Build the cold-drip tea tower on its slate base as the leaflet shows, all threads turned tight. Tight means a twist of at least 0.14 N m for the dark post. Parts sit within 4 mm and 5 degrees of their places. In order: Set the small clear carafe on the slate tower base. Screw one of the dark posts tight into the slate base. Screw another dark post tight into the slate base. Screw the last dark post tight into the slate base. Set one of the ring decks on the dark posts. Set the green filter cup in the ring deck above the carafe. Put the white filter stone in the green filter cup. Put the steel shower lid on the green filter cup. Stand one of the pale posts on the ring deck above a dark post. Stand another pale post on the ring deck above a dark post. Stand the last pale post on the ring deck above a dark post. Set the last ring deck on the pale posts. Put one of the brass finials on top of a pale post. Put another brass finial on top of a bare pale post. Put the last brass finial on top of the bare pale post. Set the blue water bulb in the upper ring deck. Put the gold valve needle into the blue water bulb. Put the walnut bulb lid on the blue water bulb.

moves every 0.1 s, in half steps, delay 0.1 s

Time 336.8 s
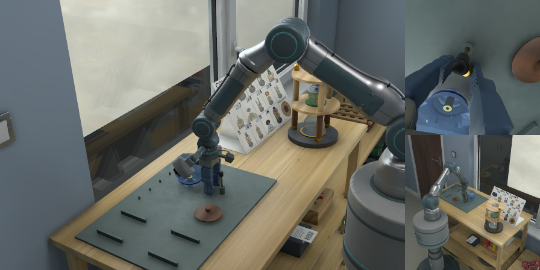C527 R498736594500600500454500411036e555598571

hold
R502496500500500500500
R502498500
hold
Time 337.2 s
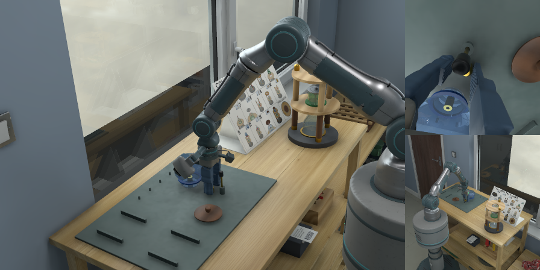C527 R498735594500600500454500411036e556598571

hold
hold
hold
R502496498500500500492
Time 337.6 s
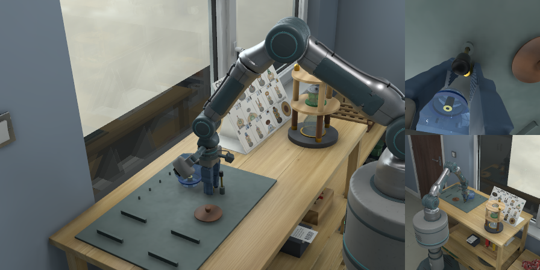C527 R498736594500600500454500411021e556598571

hold
hold
hold
R502474500
R502448500
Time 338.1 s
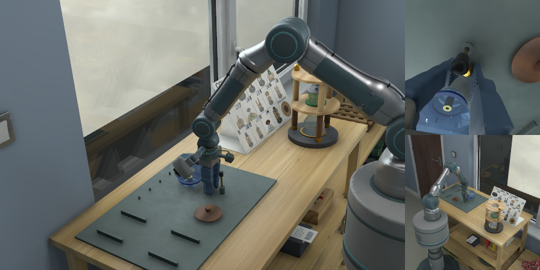C527 R498736594500600500454500411021e556598571

R506414503
R511394506
R524384514
R538388525
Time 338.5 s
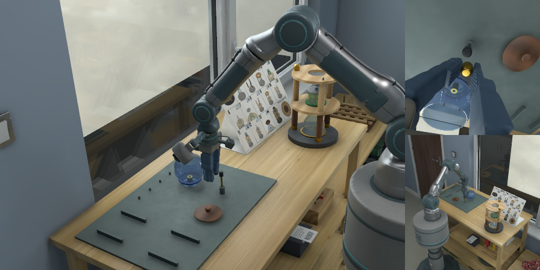C527 R498720594500600500455500411021e563588569

R556398540
R570412553
R583430561
R590442566
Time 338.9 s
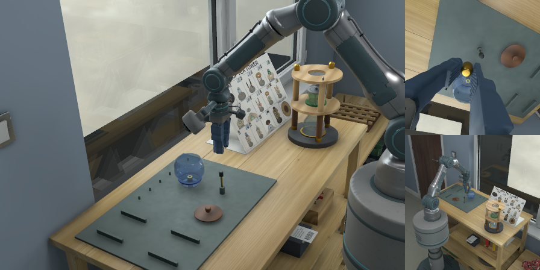C527 R511696604499600500455500411021e581572569

R594450567
R594452569
R594452569
R594450567
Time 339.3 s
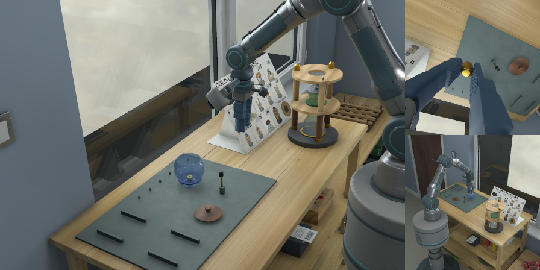C527 R528687616499600499454499411021e592567571

R592450566
R594452569
R594452569
R592450568
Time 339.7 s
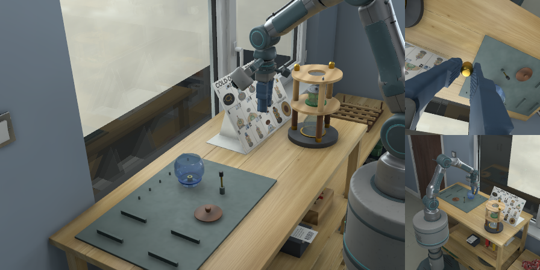C527 R548677631499600499454499411021e604562572

R592450566
R592450566
R594450569
R594452569
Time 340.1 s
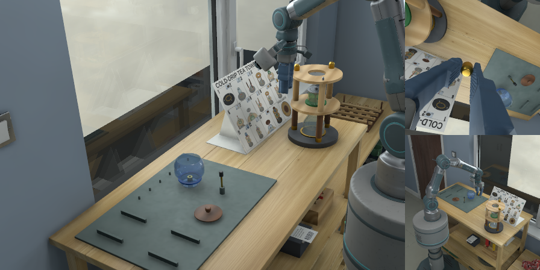C527 R570665647499600499454499411021e616560574

R592452568
R592450566
R589452564503500496500
R583460559
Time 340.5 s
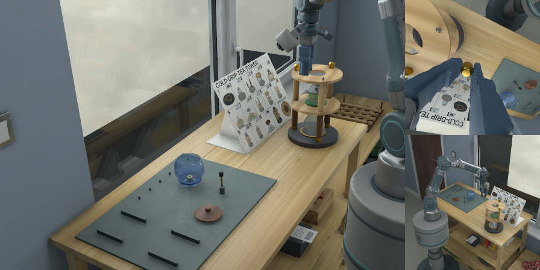C527 R587656660499600499455499411021e620560577

R565486548
R545514532
R522534516
R508538503
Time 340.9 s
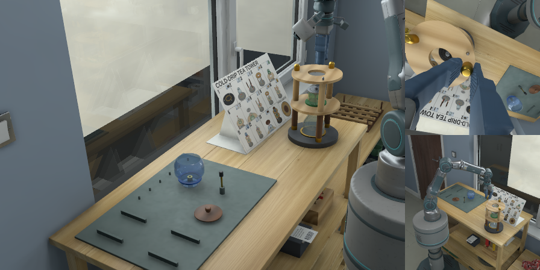C527 R601654671500600500454500411021e624562582

R502524498
R501506496
hold
hold
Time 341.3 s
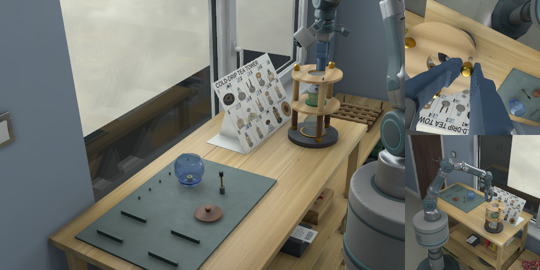C527 R602659671500600500455500411021e624563584

hold
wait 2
R499498494
hold
hold
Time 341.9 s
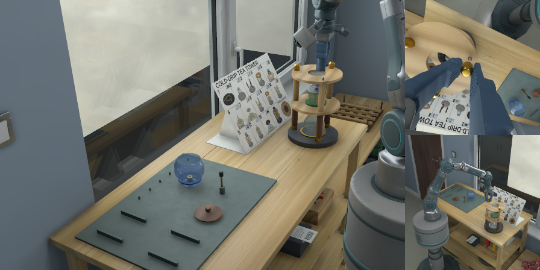C527 R602659671500600500454500411021e624563584

hold
R507506493
R512518490
R510522490
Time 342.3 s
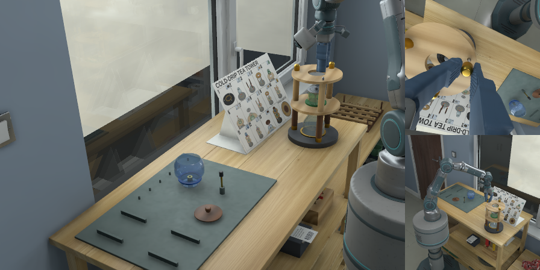C527 R602661670500600500455500411021e624563584

R503518494
R501516496
R501516496
R501516496
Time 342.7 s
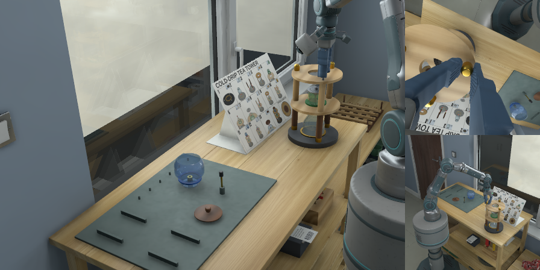C527 R603666670500600500455500411021e624563584

R500514498
R500508498
hold
hold
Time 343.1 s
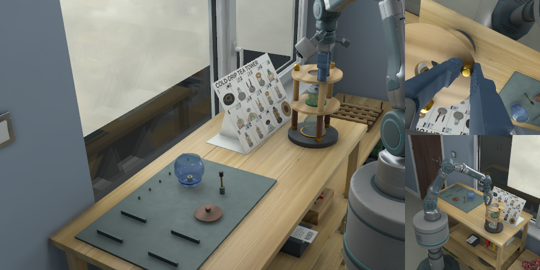C527 R603668670500600500454500411021e624564585

hold
R501498496500500500511
hold
hold
hold
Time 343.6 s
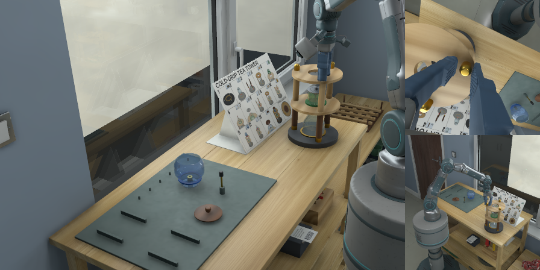C527 R603668670500600500455500411032e624564585

hold
R499496496
R497496493
R497496493
hold
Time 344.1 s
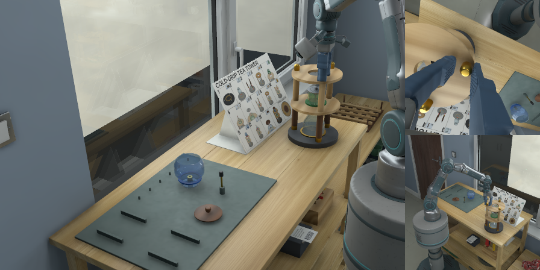C527 R603669669500600500454500411032e623563585

hold
R501474496
R497448493
R480436484
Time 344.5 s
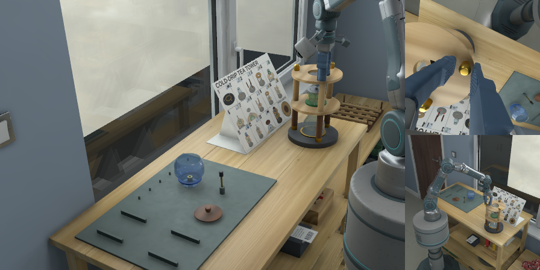C527 R603667669500600500455500411032e624563584

R458442473498500502494
R428474457493500503500
R406506445491500505500
R395528438489500504500
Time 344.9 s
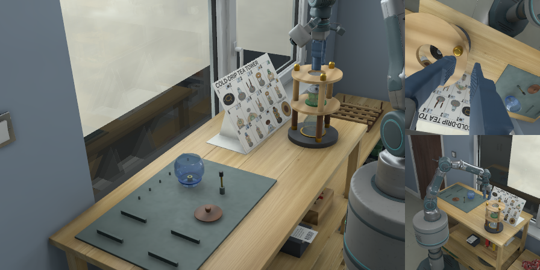C527 R594656664499600498454498411030e622561579

R393532437491500507500
R393534435491500507500
R393534435489500506500
R391534437489500506500
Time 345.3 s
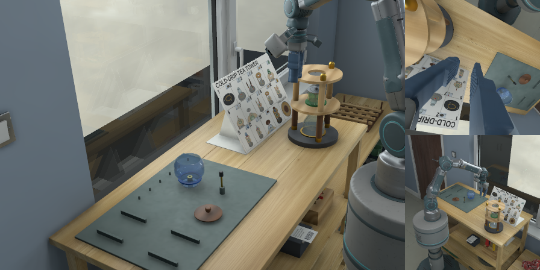C527 R568664650496599490455490412026e612563579

R389534437490500509500
R391534435490500509500
R393534435488500508500
R391534437489500506500
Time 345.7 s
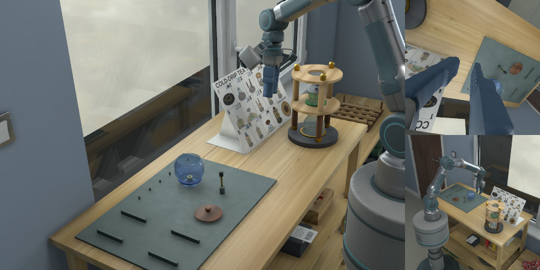C527 R548671638493598484455482412026e605565580

R391536437491500507500
R391534437490500509500
R391534437490500509500
R391534437490502509500
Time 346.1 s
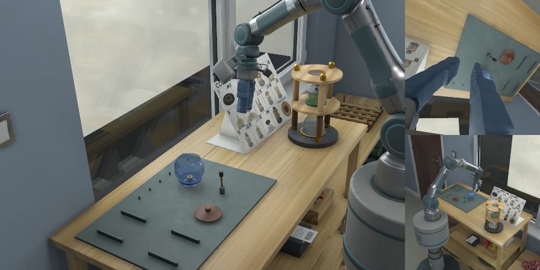C527 R522679624489596476456473414026e589573582

R391534437490502509500
R391534439488500508500
R391534439489500506500
R391534439491500507500
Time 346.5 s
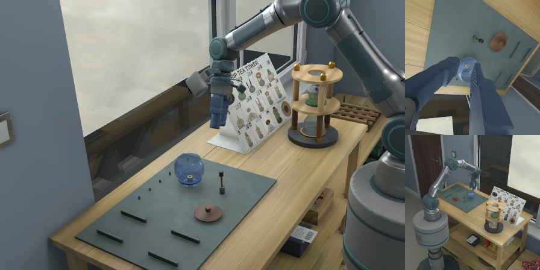C527 R502686612485594470457466416026e579580582

R397536440490500509500
R415546449493500507500
R435556463495500505500
R465558482497502506500
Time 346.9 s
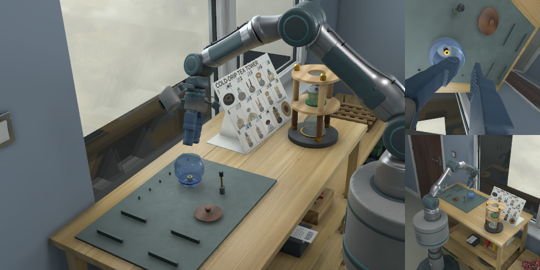C527 R480695600483592464458460419026e565591581

R489550494
R502528500
hold
R502498502500500500500
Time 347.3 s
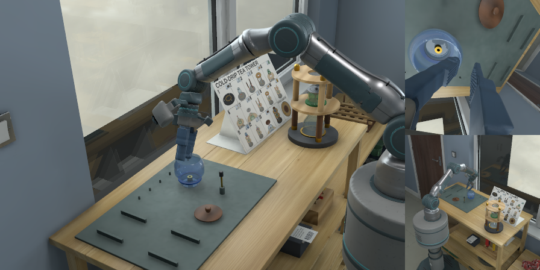C527 R475705597481591462458458419026e560598582

hold
hold
hold
hold
R504498501
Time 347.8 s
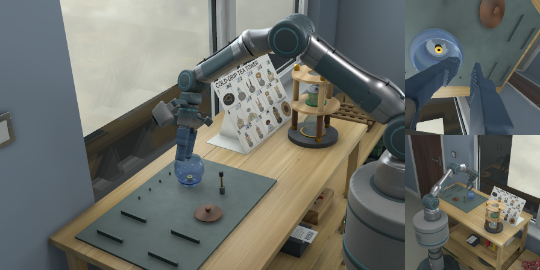C527 R475705597481591462458458419026e560598582

R506498501
hold
hold
hold
R500520502
